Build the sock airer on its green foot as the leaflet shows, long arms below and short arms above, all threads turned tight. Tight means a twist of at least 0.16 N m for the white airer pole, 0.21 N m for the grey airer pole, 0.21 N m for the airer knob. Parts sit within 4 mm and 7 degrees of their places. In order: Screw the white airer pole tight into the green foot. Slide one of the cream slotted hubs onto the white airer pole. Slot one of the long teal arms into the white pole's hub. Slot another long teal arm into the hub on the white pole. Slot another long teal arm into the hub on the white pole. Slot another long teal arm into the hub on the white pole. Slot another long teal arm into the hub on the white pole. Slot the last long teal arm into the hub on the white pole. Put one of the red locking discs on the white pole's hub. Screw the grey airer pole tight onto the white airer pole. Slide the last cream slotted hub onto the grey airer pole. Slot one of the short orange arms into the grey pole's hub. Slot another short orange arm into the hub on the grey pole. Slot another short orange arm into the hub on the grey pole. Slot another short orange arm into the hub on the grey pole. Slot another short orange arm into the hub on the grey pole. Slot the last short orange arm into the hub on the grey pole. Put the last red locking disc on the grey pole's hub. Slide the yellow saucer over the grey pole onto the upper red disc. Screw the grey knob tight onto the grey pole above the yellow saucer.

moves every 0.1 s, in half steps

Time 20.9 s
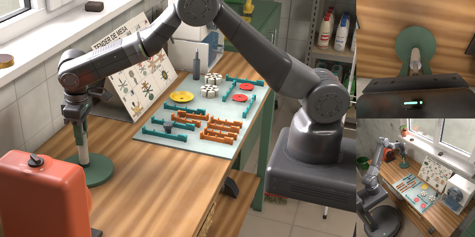C529 R432689554500600500483500401027e511583543

hold
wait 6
R502498500500500500511
hold
hold
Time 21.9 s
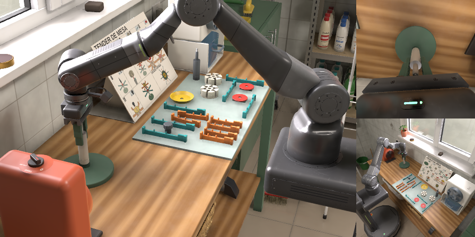C529 R432689554500600500483500401027e511583543

hold
R504498502
hold
hold
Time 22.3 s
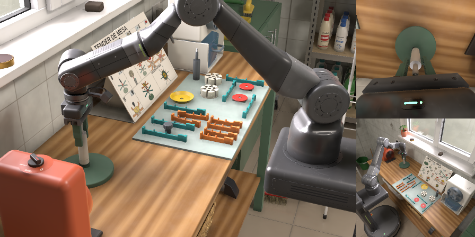C529 R432689554500600500483500401038e511583543

hold
R502500500
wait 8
R504498502
R504498502500502502462
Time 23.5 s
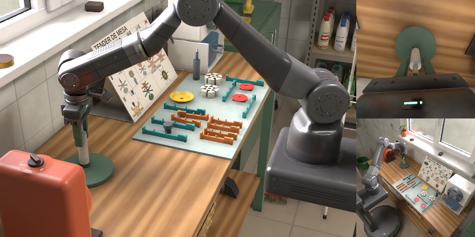C529 R432689554500600500483500401038e511583543

R504498502
hold
hold
hold
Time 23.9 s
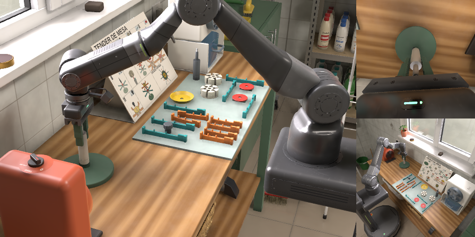C529 R432689554500600500482500402027e512582543

hold
R502498502500508500500
R502500502498544500500
R502500502498580500500
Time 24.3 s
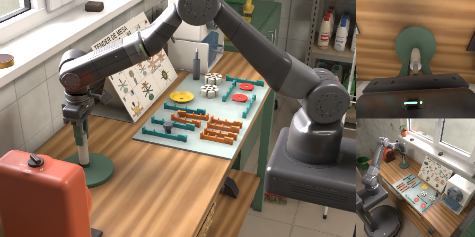C529 R432689554500600500469500405027e512582543

R502500502498598500500
R502500502498602500500
R502500502498602500500
R502500502498602500500
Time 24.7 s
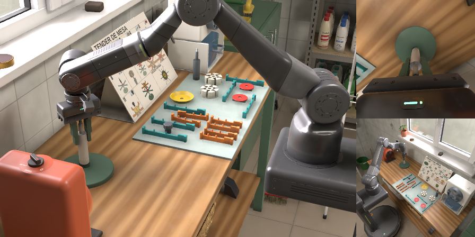C529 R432689554500600501412500452027e511583543

R502500502498604500500
R502500502498604502500
R504500502498602502500
R502500502498602502500
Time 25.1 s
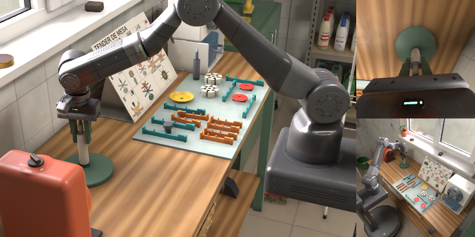C529 R432689554500600500404500527027e511583543

R504500502498602502500
R504500502498602502500
R504500502498604502500
R504500502500604502500
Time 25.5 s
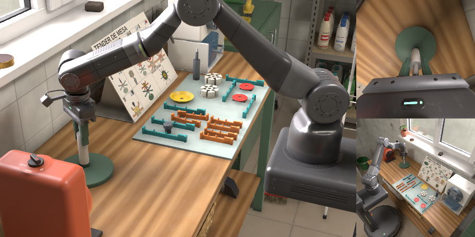C529 R432689554500600500450500587027e511583543

R504500502500602502500
R504500502498602502500
R504500502500602502500
R504500502500602500500
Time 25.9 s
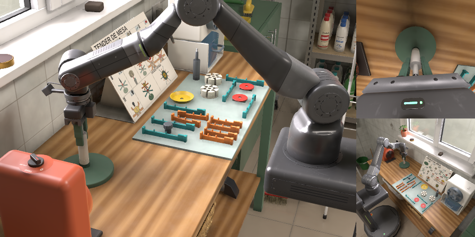C529 R432689554500600500524500597027e511583543

R504500502498602500500
R504500502500602502500
R504500502500602502500
R504500502498602502500
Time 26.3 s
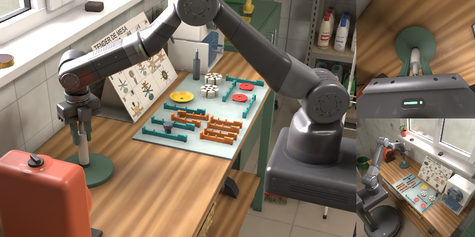C529 R432689554500600500585500552027e511583543

R504500502498602502500
R504500502500602502500
R502500502500602502500
R502500502500602502500
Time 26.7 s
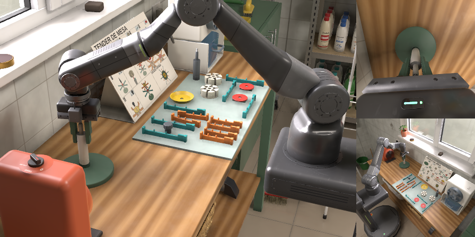C529 R432689554500600500598500478027e511583543

R502500502500602502500
R502500502500602502500
R502500502500602502500
R502500502500596502500
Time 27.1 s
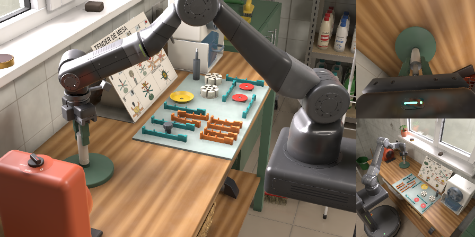C529 R432689554500600500555500416027e511583543

R502500502500560502500
hold
R502500502500504502500
hold
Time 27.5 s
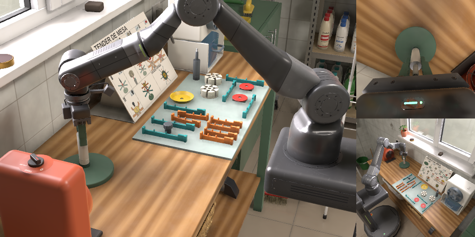C529 R432689554500600500530500405027e511583543

hold
R502500502500498502511
hold
hold
hold
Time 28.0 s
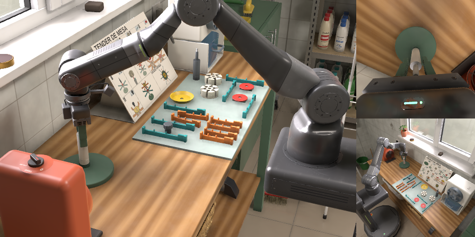C529 R432689554500600500530500405038e511583543

R502498500500492502500
R502496500500456500500
R502496500500418500500
R502498502500402500500
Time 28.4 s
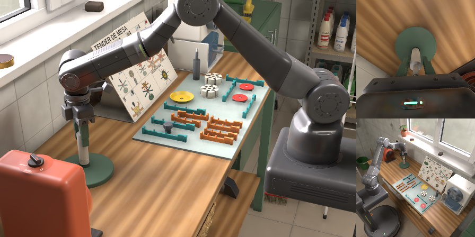C529 R432689554500600500559500419038e511583543

R504498502500398500500
R504498500500398500500
R502498500500398500500
R502498500500398500500
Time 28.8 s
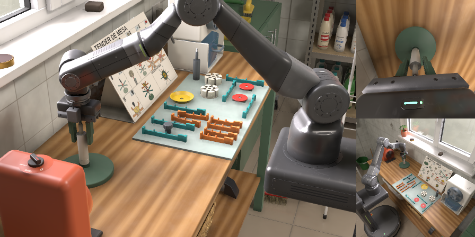C529 R432689554500600500599500483038e511583543

R502498502500398500500
R502498502500398502500
R502498502500398502500
R504498500500398500500
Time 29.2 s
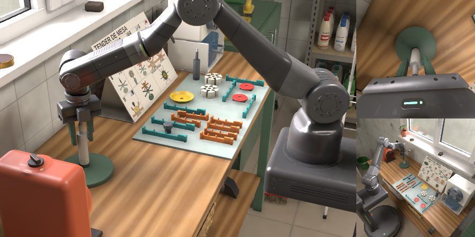C529 R432689554499600500582501557038e511582543

R502498500502398500500
R502498502502398500500
R502498502500398500500
R502498502500400500500
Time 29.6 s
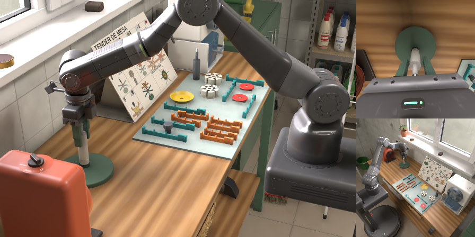C529 R432689554500600500519500598038e511583543

R504498500500400500500
R504498500500398500500
R502498500500398500500
R502498502502398500500
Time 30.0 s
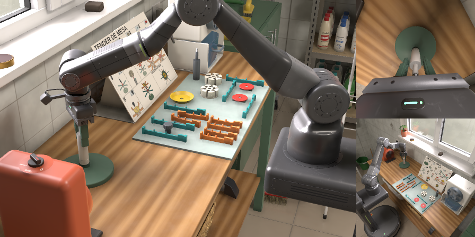C529 R432689554500600500446500584038e511583543

R502498502502398500500
R502498500500398500500
R502498500500398500500
R504498502500398502500
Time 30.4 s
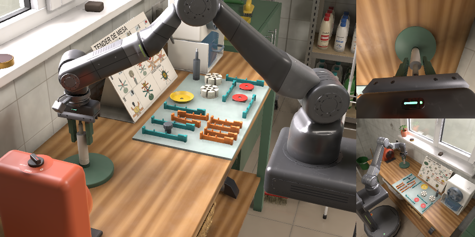C529 R432689554500600500403500522038e511583543

R504498502500398502500
R502498502500398500500
R502498500500398500500
R502498500500398500500
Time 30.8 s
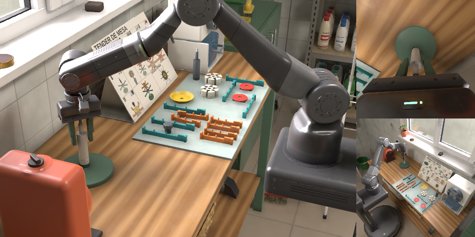C529 R432689554500600500415500448038e511583543

R502498500500398500500
R502498502500398500500
R504498502500406502500
R504498502500442502500
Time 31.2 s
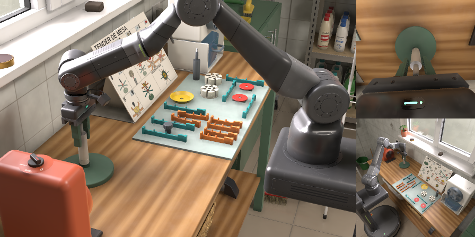C529 R432689554500600500473500404038e511583543

R502498500500480500500
hold
R502498500500500500462
R504498502
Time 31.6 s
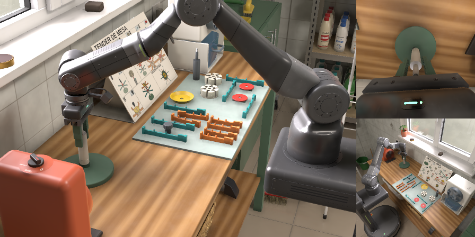C529 R432689554500600500482500402038e511583543

hold
hold
hold
hold
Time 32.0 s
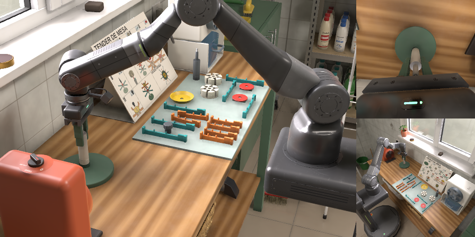C529 R432689554500600500482500402027e511583543

R502498502500508500500
R502498502500544500500
R502498502500580500500
R502498502500598500500
